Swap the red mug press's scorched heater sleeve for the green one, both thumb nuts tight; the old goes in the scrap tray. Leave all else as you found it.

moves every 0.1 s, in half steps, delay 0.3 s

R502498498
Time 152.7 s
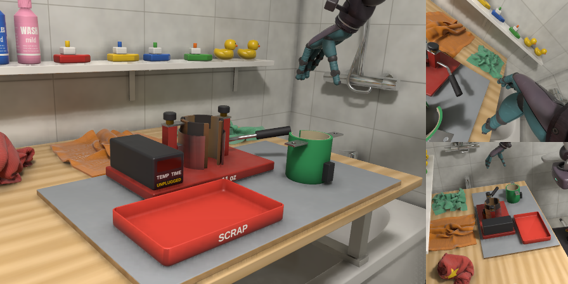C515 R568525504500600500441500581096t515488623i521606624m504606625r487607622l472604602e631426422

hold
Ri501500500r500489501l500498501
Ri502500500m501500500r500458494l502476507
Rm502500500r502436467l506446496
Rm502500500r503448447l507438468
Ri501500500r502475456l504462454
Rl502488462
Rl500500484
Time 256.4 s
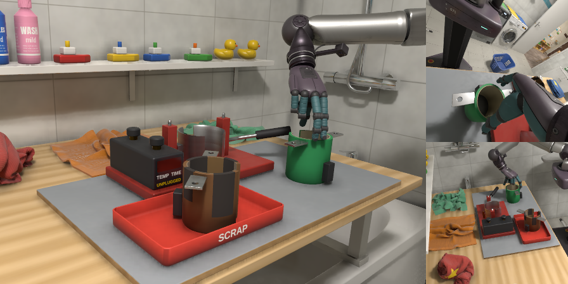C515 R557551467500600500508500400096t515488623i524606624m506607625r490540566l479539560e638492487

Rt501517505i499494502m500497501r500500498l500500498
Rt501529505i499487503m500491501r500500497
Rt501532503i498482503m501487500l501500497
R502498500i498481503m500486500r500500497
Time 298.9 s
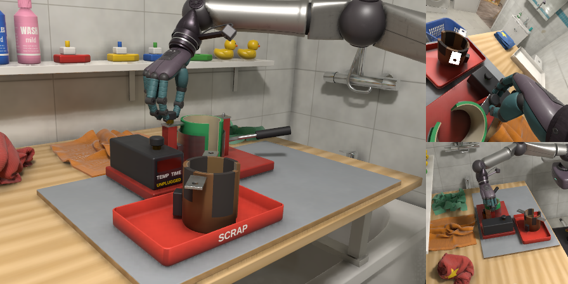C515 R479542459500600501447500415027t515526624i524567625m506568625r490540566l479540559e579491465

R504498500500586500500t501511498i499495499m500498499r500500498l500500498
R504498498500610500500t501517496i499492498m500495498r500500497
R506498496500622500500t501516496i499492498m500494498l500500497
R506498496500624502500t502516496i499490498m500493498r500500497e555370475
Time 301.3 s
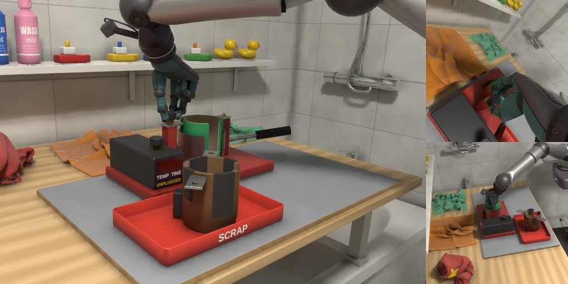C515 R480542458500600500547500588022t514528624i523565625m506564625r490543556l478542551e556479418

R500498498500492500500t500499500i500501500m500501500
R500498498500470500500t500498500i500502500m500502500
R502498498500442500500t500496500i500504500m500504500
R504498498500410500500t501494500i500506500m500506500r500499502l500499502e562392515
R506496498500388500500m501507500r500499504l500499503
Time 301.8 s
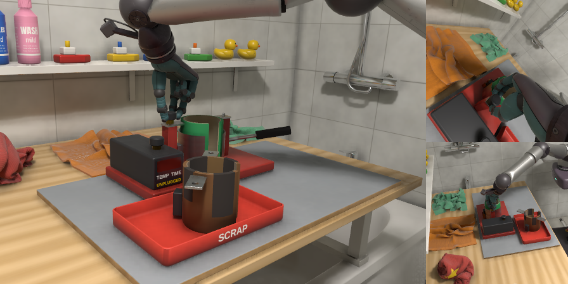C515 R479542458500600500543500590025t514526624i523566625m506566625r490543556l478542551e557477418

R506496498500374500500t501497500m501504500r500497505l501497504
R506496496500368500500r500499506l501499505
R504498494500366500500r500500504
R504498494500366502500r500500504l500500503e580462594
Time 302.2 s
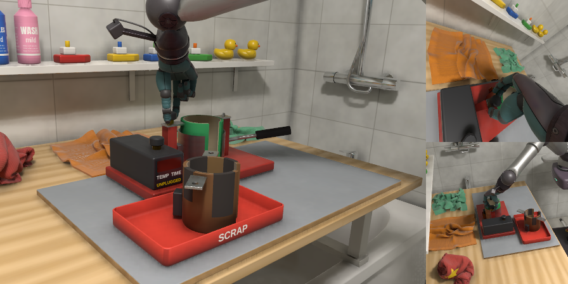C515 R479542459500600500488500599037t515521624i524572625m506573625r490541559l478540554e569460421

R504498496500370502500t500501500r500500502
R504498500500376502500r500500502l500500502
R502496500500380502500
R500494502498382502500r500500501
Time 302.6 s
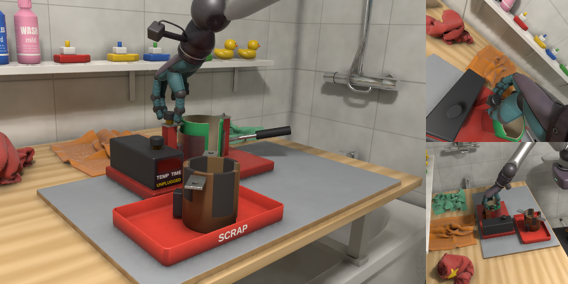C515 R480543458502600500423501564037t515521624i524572625m507573625r490540565l478539558e582451435

R500492504498382504500
R500490508496382504500
R502492508496378504500e490656590
R502494506496374502500e453652543
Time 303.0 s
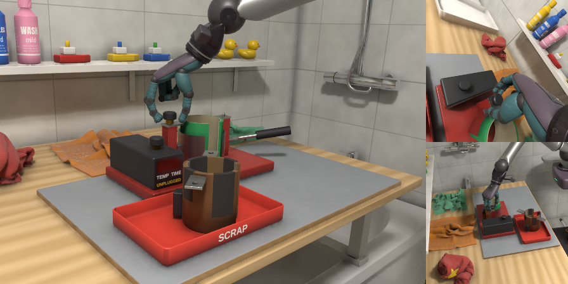C515 R480543457502600501400502510036t515522624i524572625m507573625r490541566l478539559e589458453

R504498506496374502500t500504500i500495500m500492500
R504500502496384502500m500491500
R506502500498406500500t500504500i500495500m500496500
R506502498498442500500t500504500i500495500m500497500
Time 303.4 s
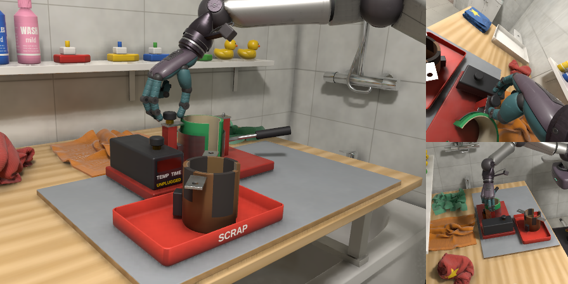C515 R479542458501600501417501444036t515522624i524572625m507573625r490540566l478539559e589481469

R506500498500480500500i500496500
R506498500500524500500t500501500i500499500m499500500
R504498500500560500500t501507498i500497499m500497499r500500499l501500499
R506498500500594500500t501514496i499494498m500494498r500500497l501500497e593436560
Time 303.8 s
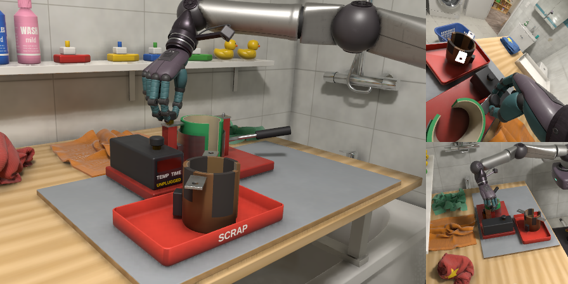C515 R479542458500600500454500411025t515526624i524566626m507565625r490540566l478539559e575494462

R504498498500616500500t502516495i499492497m500493497
R504498496498624502500t502516496i498491497m499492497r500500497
R504498496498624502500m499492497r500500497l501500498
R504500496500622502500i499492498l501501498
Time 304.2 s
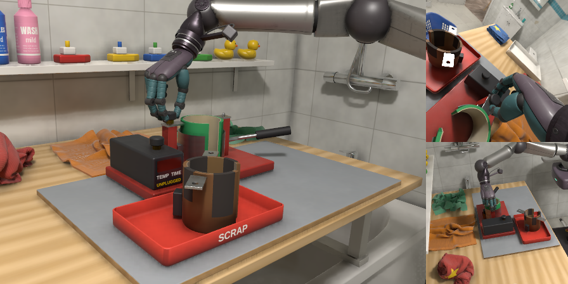C515 R479542459501600501426501432022t514528624i524565625m507565625r490540564l479539558e583489467

R504500496500620502500t504516496r500500497l500501498e481362378
R504500496500618502500r500500497l500500498
R504500498500618502500
R504498498500620502500r500501497l500501498
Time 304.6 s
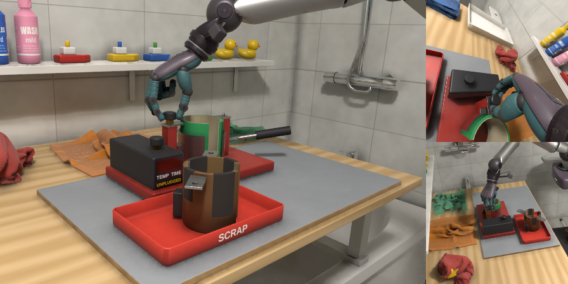C515 R480543458502600500400502496022t513528624i524565625m506564624r490540561l479540555e592469464

R502498498502626502500e429480362
R502498498504630502500
R500498498504634500500t504515496i498491498r499501499l500501499
R500498498504636500500
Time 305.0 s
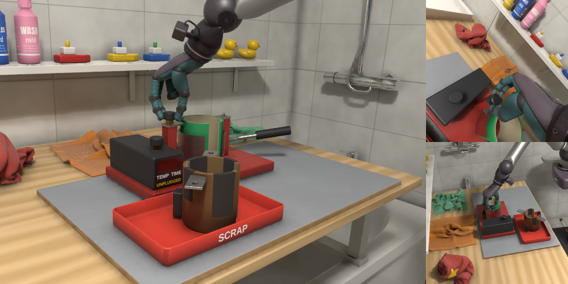C515 R480543458501600498425502566021t514529624i524565625m506564625r490541557l479541552e582451434

R500498498502636500500
R500498496502628500500r500501499l500500499
R500498496502614498500
R502498496502586498500t503509498i499496499m500496499
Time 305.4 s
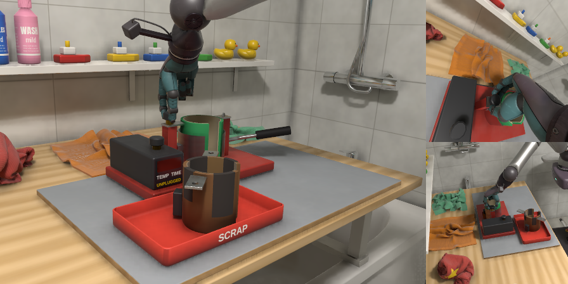C515 R480543458500600499482501598022t514527624i523564625m506563624r490542556l478542551e572456423

R502498496502552500500t501501500i500499500m500499500r500500501l500500501
R502498496502510500500t501498500i500502500m500502500r500499501
R502498496500470500500t501496500i500504500m500504500e520460504
R502498498500430500500t502494500i500507500m500507500r500499502l501500501
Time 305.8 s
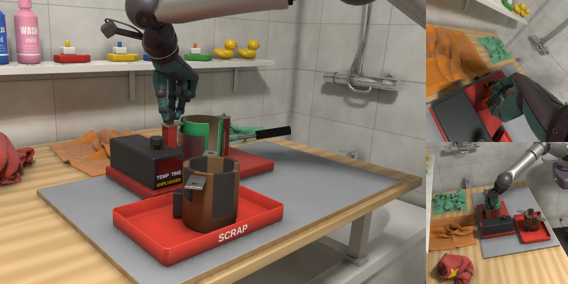C515 R479543458500600500541500591022t513527624i523564625m506564625r490543556l478542551e558475418

R504498498500396500500t501496500i500507500m501507500r500498503l501498503
R506496498500372500500t501498500i500504500r500499506l501498505
R506496496500360500500m501502500r500499504l500499504e595396550
R506496496500356502500l500500503
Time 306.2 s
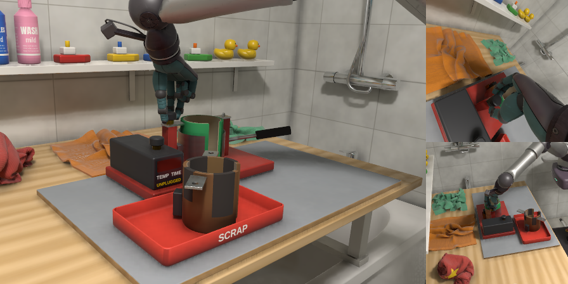C515 R479543459500600500523500597033t514522624i523570625m506569625r490541558l478542552e560472418

R506498496500356502500r500500502
R504498496500360502500r500500502l500500502
R502496496500368502500r500500502
R500494500500376502500r500500502e568556660
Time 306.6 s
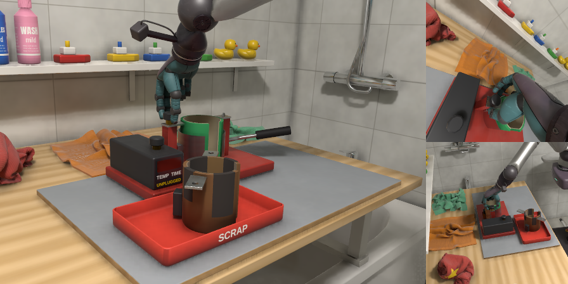C515 R480543458501600500440501580037t515521624i523572625m507573625r490540563l478540557e578452429

R500492502498382504500r500500502l501499501
R500490506498384504500
R502490508496382504500
R502490508496376504500
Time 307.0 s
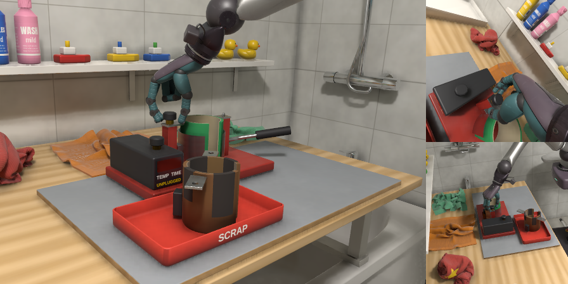C515 R480544457502600501402502519037t515521624i523572625m507573625r490540565l478540559e589458452

R502494506496374502500t500504500i500495500m500496500
R504498506496384502500
R506500502496404502500t500504500i500495500m500495500
R506500500496438502500t500504500i500495500m500495500
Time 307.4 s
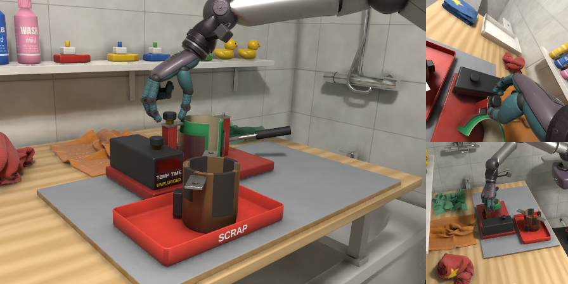C515 R479542458501600501412501452035t515522624i523572625m507572625r490540566l479539559e589480469

Rt500499500i500496500
R504500500500488500500t499500500i500499500m499500500
R504500500t500506499i500498499m500499499r500500499
Rt501513497i499495498m500496498r500500497l500500497
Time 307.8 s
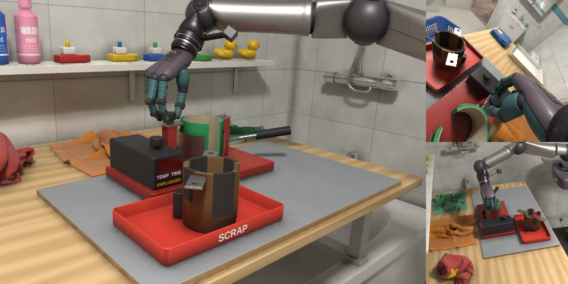C515 R480542458500600500440499420026t515525624i523565626m507566625r490540566l479539559e581491466

Rt502516496i499492498m500493498
R502498500500518500500t502523492i499488496m499490496r500500497l501500497e516496512
R502496500500544500500t503524492i499487496m499489496r500500497l501501498
R502496500500574500500t503526491i498486496m499488496l501501498
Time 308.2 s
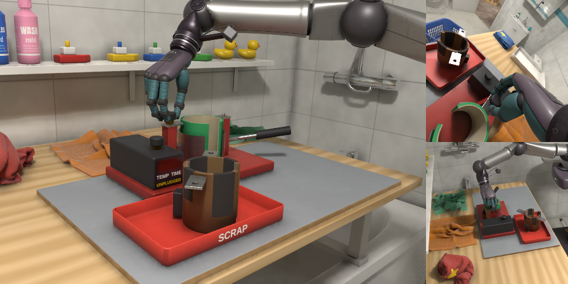C515 R480543458500600500441500419023t515527624i523565625m507566624r490540564l479539558e580491466

R502496498500598500500r500500497l500500498
R504498498500610502500r500500497l500500498e558390491
R504498498500616502500l500500498
R504500498500618502500
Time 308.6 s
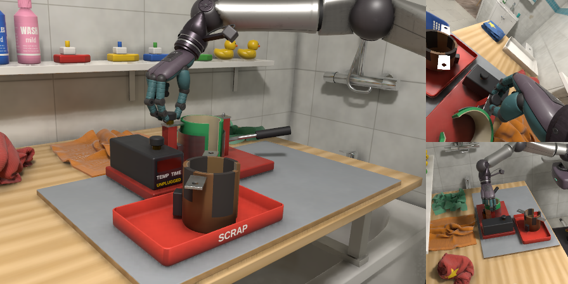C515 R480543458501600500422501438021t515528624i524564625m506564624r490540561l479540555e585488469

R504500498500616500500t504527490i498487495r500501498l500501498e475368377
R504500498500616500500
R504500498500616500500
R504498498500618502500t505526491r499501499l500501499
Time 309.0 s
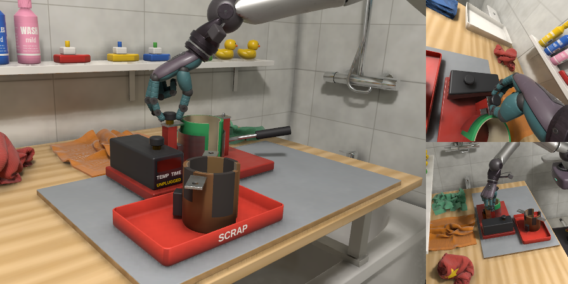C515 R479543458501600500400501498021t514528624i524563625m505564625r490540558l479540553e592468463

R504498500502620502500e433484368
R502498498502616500500
R502498498504606500500t504525491i498485495m500488495r500502499
R502498498502594500500
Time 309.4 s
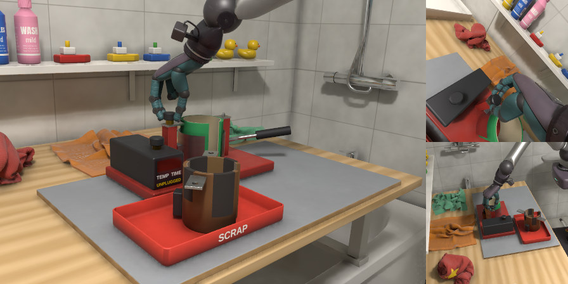C515 R480543458500600499420501560021t514529624i524564625m505564625r490541557l478541551e584452439

R502498498502584500500
R502498498500574500500
R502498498500568498500
R504498498500560498500
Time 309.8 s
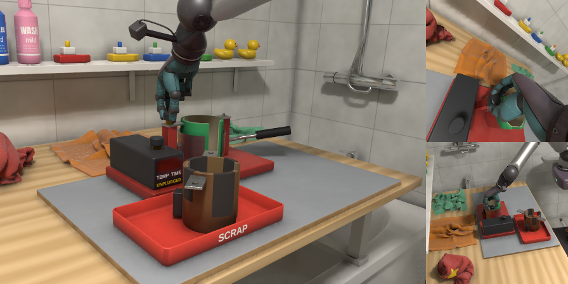C515 R479543458499600500472500596021t514528624i525564625m505564625r490543556l478542551e572456422

R504498498500550498500
R504498498500536500500
hold
hold
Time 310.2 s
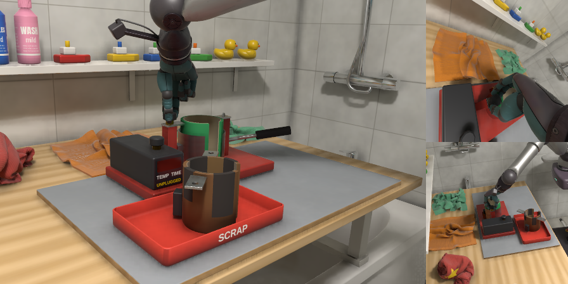C515 R479543458500600500505500600021t514529624i525564625m506564625r490543556l478542551e566462419

hold
Rt506525491i496486495m500488495
hold
Rt505520494i497489497m500491497
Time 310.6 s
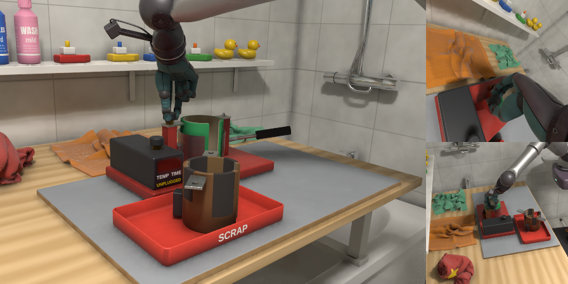C515 R479543458500600500517500599020t513529624i525563625m506564625r490543556l478542551e563467418

Rt501507498i500496499m500497499
R504498498500494500500t499499500i501501500m500501500
R504498498500472500500t499497500i501503500m500503500
R504498498500444500500t500495500i501504500m500505500e536452519
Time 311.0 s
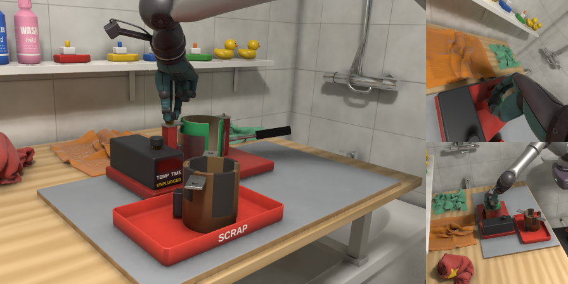C515 R479543458500600500517500599021t514528624i524564625m506565625r490543556l478542551e563467418

R504498500500414500500t500493500i500507500m500507500r500499504l500498504
R504498500500392500500t501495500i499505500r500499503l500499503
R504498500500380502500m500502500r500498507l501498506
R504496498500378502500t501505500i499495500m500496500r500498508l501499506
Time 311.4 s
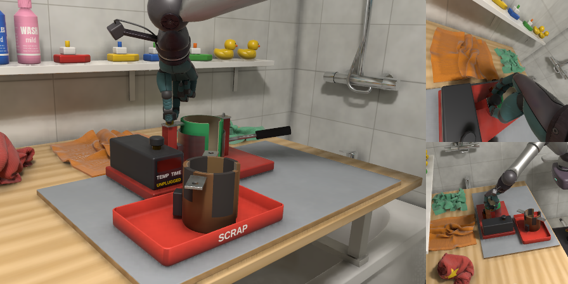C515 R479543458500600500498500600029t514525624i525568625m506569625r490543556l478542551e565463419

R504496498500386502500t501505501m500490500
R502496498500404502500t501510501i500495500m501490501r500500503
R502494500500436502500t500504500i500495500m501496500
R502496498500472502500t500505500i500499500m500502500
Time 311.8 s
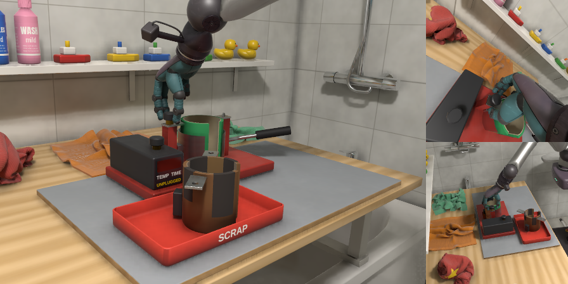C515 R480543458501600500431501572029t515524624i524568625m506569625r490540565l479539559e580451430

R502498498500516502500t500506498i499497499m500496498e492500490
R502498498500550502500t501516495i499492497m499489496r500500497l500500498
R502496500500572502500t502520493i498490497m499486495
R502496500500580500500t503522493i498489497m499486495r500500497l501500497
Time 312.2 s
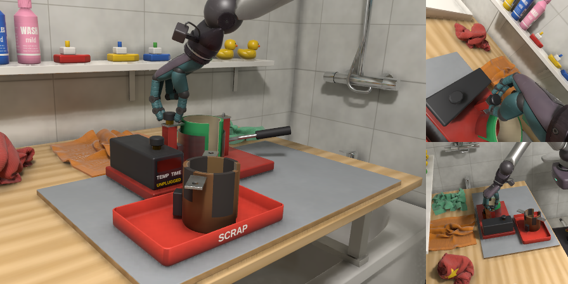C515 R480543458501600500416500554024t515528625i524567626m506567626r490540566l479539559e584451437

R504496502500582500500t505524492i498489497m500484494r500500497
R504496502500584500500t507526490i498488496m500483493r500500497l501501498
R504496500502584500500r500500497l500500498
R504496500502580500500t509527490r500500497l500500498
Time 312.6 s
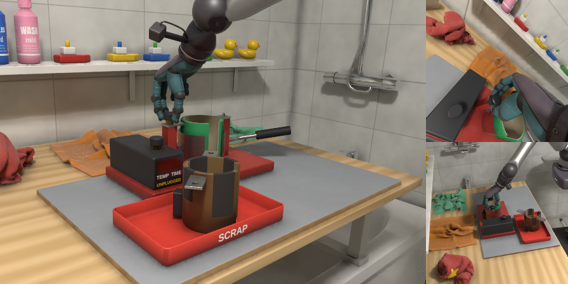C515 R479543458500600500440500580021t512529624i524565625m506566626r490540563l479539557e579451429

R506496500502558500500l500500498
R506496500500534500500t512526491r500501497l500501498
hold
Rt514527490m498482492l500501498
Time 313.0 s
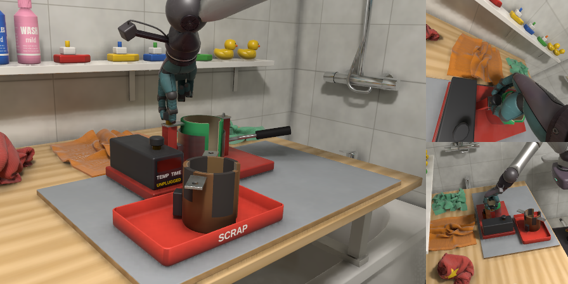C515 R479543458500600500481500598020t509530624i524563625m507566626r490540559l479540554e570457421

hold
Rt515527490r499501499l500501499
R506496500500498500500t508514497i498495499m500491497r500501500
R504496500500492500500t499500500i499500500m501500500r500500501l500500501
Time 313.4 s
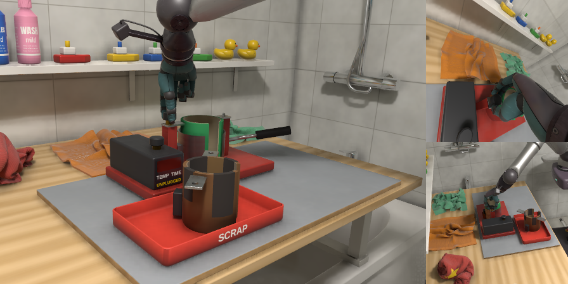C515 R479543458500600500491500600020t509530624i524564625m506566626r490541557l478541552e568460420

R504496500500486500500t499498500i500502500m501503500r500499501
R504496500500484500500t499496500i500503500m501505500
R504490500500482500500t501489500i500510500m501510500r500500502l501499502
R502476500500482500500t504490500i499512500m500508500r500500502l501498503
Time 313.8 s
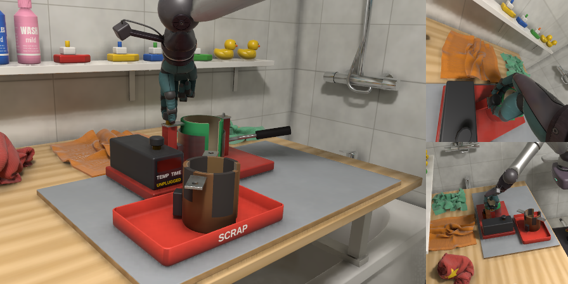C515 R479543458500600500488500599023t509528624i524565625m506566626r490541557l478541552e568459420

R502460498500472500500t505493500i499507500r500501505l500499502
R502444494500458500500t504498500i499501500m499501499r500500504l501498503
R499448474500442500500l501498503e549458523
R493464444500432500500m500499500r500500502l501499503
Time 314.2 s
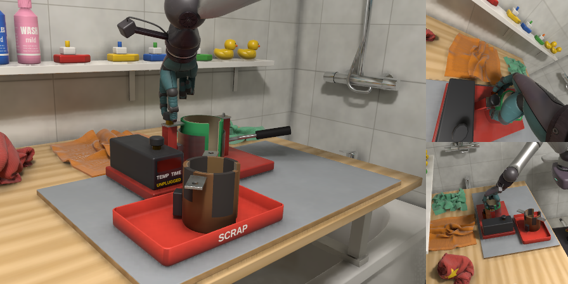C515 R480541458500600500478500598042t511519624i524576625m507576626r490541559l479540554e570457421

R486482414500428500500r500500502
R481494392500430502500r500500502
R484500400500440502500r500500502l500500501
R490508428500458502500
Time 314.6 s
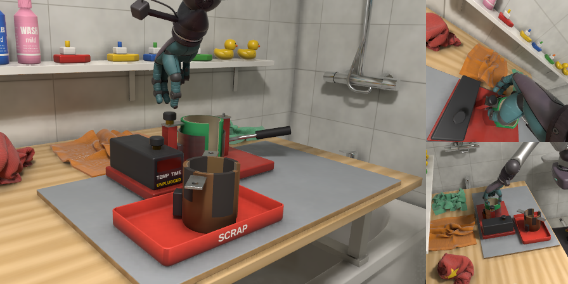C515 R479534453501600500449500586043t514518624i524575625m506576625r490541564l479538558e577450423

R497524460500476500500l500501501
R500544482498488500500r500499501
R502554492t501500500
R502546498
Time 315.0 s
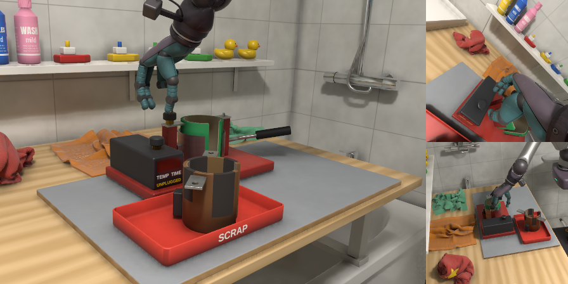C515 R476534438500600501424500565042t514518624i523575625m506575625r490541566l479538559e581447423

R504530500
hold
hold
hold
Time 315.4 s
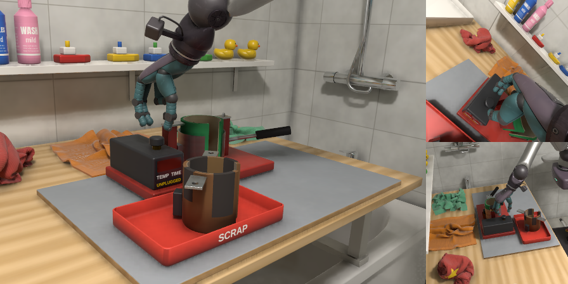C515 R475543437500600500422501562043t515518624i523575625m506575625r490540567l479539559e578450423

hold
R502498498
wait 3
R502502500
R502510500
R504522498
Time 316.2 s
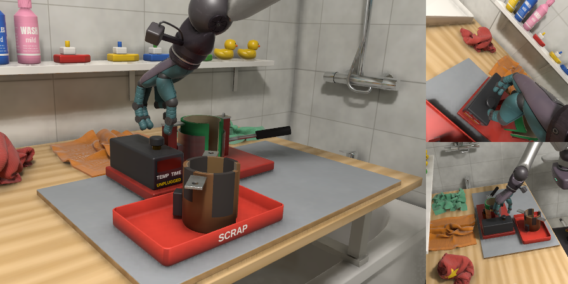C515 R476544437500600500422500562043t515518624i523575625m506575625r490540567l479539559e578450423

R504532498t500506500i500495500m500494500
R504530498t500512500i500489500m500488500
R502522500i500489500
R502512502t500503500i500495500m500494500
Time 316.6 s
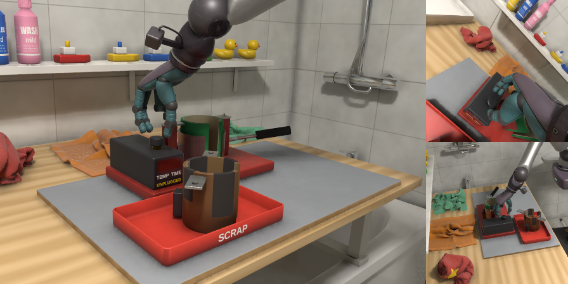C515 R475546437500600500422500562042t515518624i523575625m506575626r490540567l479539559e577451423

Rt500501500m500498499
R504502500t501508498i500498499m500496498r500501498l500500499
Rt501515496i499495498m500493497r500500497l500500497
R504488498t501517495i499494498m500493497
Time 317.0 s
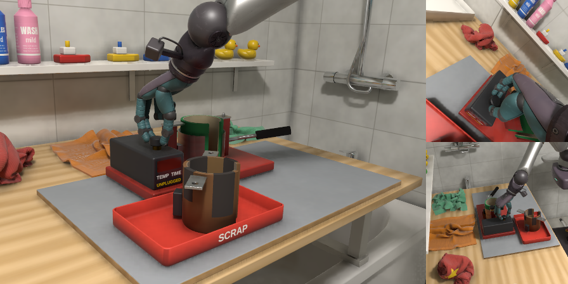C515 R475550437500600500422500562025t515526625i524565625m506566626r490540567l479539559e575452422

R504472500i499493498m499491497r500500497
R502440500500496500500r500500497l501501498
R504416502500486500500t500512497i499494499m500492498l501501498
R508416508500458500500t500510498i499495499m500493498r500500497l501501498e549476555
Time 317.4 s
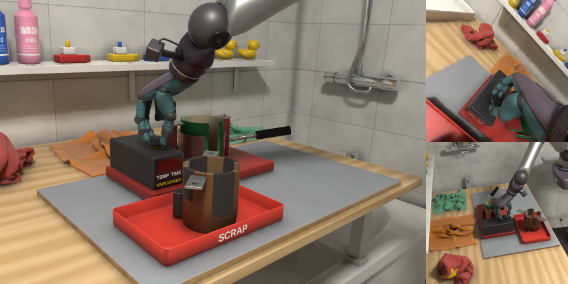C515 R476549436500600500422500562022t516528624i523565625m506565625r490540563l479539556e576452422

R516432518500430500500r500500497l500500498e560490597
R533460543500410500500t500511497l500500498
R548478565500402502500t500514496i499494498m500493497r500501497l500500498
R560490585498398502500t501516496m500492497l500501498
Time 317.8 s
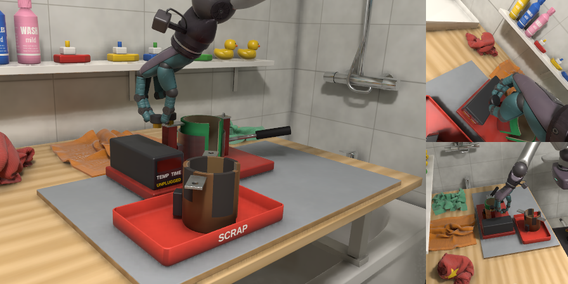C515 R476538437501600500414501552022t515527624i523564625m506565626r491540560l479540554e580448425

R566492596498396502500t501516495i499493498m500491496
R573492604498392504500r499501499
R579492612496388504500l500501499e557646639
R583494618496382502500e526646599
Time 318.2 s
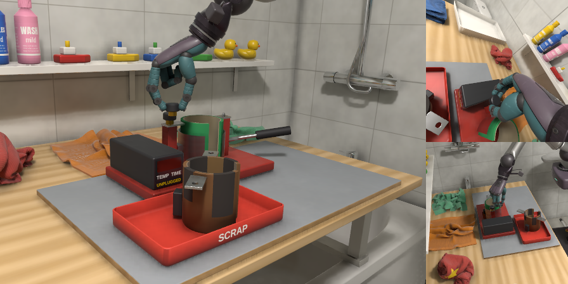C515 R485535449502600501400502492022t515528624i523564625m506565625r491541557l479541551e596457457

R587496620496380502500r500501499e489632562
R585502616498378500500
R579510604498380500500
R564518582498390500500
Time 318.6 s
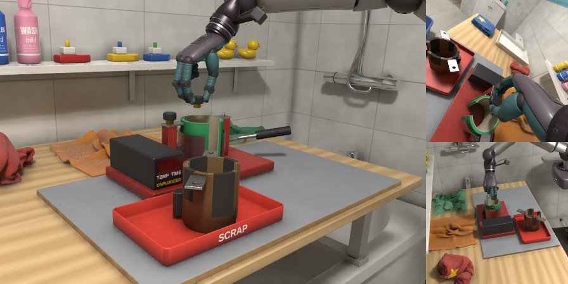C515 R495533466501600501420501440022t515528624i523564625m506565625r490542556l478542551e603473473

R543526551498414498500
R525526523498442498500
hold
Rt500514496i500494498m500492497r500501500
